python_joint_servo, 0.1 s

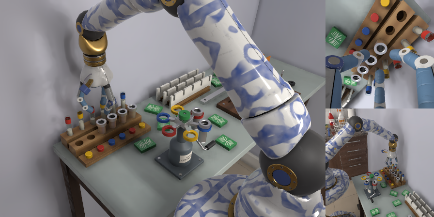R joints -2 44 -1 79 0 57 -5, 610 11 136, 0 -1 -100, 99 10 0, 39, tips 0 -28 147, 24 14 146, -23 14 146. Torso joints 534. Base. Camera -12 408 653, 55 -60 -58, -71 -70 5
arm.servo_j([-0.034, 0.762, -0.015, 1.383, -0.001, 0.998, -0.080])
arm.gripper.move(0.039)
arm.move_thumb(0.000, -0.028, 0.147)
arm.move_index(0.024, 0.014, 0.146)
arm.move_middle(-0.023, 0.014, 0.146)
torso.move(0.534)
base.move(0.000, 0.000, 0.000)

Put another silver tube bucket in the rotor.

arm.servo_j([-0.033, 0.768, -0.014, 1.389, 0.000, 0.982, -0.081])
arm.gripper.move(0.040)
arm.move_index(0.025, 0.014, 0.146)
arm.move_middle(-0.024, 0.014, 0.146)
